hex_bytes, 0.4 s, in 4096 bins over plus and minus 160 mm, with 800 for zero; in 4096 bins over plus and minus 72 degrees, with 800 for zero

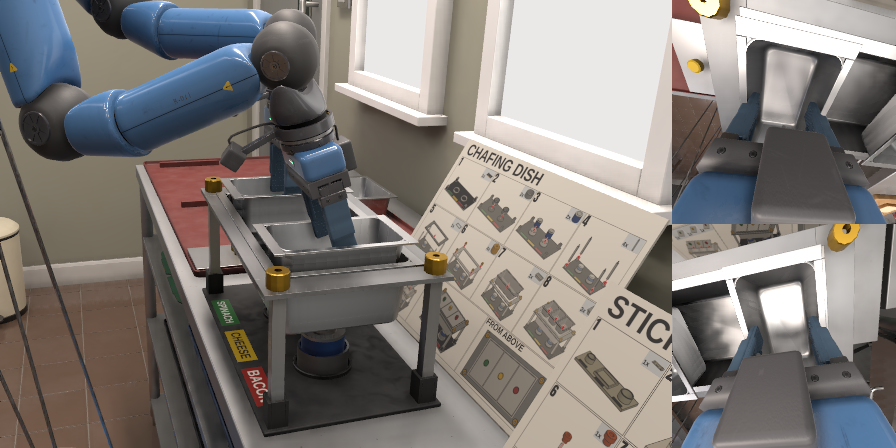R 11 290 808, 28 95 10, 33 0 -94, 67. L -61 295 1016, 0 100 0, 34 0 -94, 66. Base. Camera 490, 1 32 95, 100 -4 0

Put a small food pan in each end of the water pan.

7FB8038278008008003CB7FC7FC8218008008003DA800800800
